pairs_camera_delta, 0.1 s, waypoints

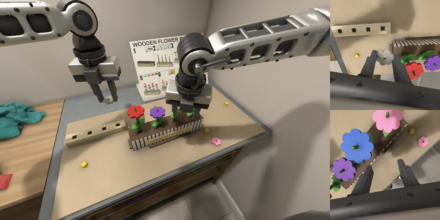R 64 14 421, 4 56 83, 98 14 -15, 52. L -181 -40 415, 0 72 70, 100 -6 7, 33. Base. Head -13 44. Camera 1286, 0 -72 -69

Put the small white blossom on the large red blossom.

R: position x=+68 y=+36 z=+31 rotation rx=-6.5 ry=+2.7 rz=+4.8 | L: position x=+58 y=-1 z=-18 rotation rx=+0.0 ry=+3.7 rz=+3.4 grip=-10 | base forward=+0 left=+0 turn_left=+0.0 | head pan=-0.9 tilt=-0.5
